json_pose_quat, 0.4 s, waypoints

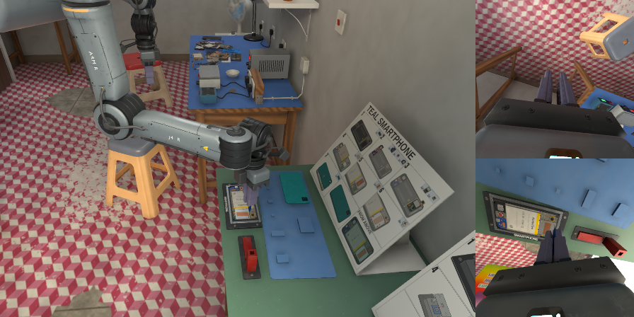R 208 -553 85, 0 0 -100, -43 -90 0, 7. L 456 69 191, -1 0 -100, 62 79 -1, 15. Base. Camera -405 -906 721, 68 44 -58, 56 -83 3
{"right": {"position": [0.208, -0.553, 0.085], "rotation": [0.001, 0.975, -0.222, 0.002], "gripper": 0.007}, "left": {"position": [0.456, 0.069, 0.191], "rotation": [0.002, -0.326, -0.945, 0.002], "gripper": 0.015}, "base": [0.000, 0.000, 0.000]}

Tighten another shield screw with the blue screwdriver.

{"right": {"position": [0.206, -0.550, 0.078], "rotation": [0.000, 0.861, -0.508, -0.002], "gripper": 0.000}, "left": {"position": [0.455, 0.070, 0.191], "rotation": [0.003, -0.326, -0.945, 0.002]}}
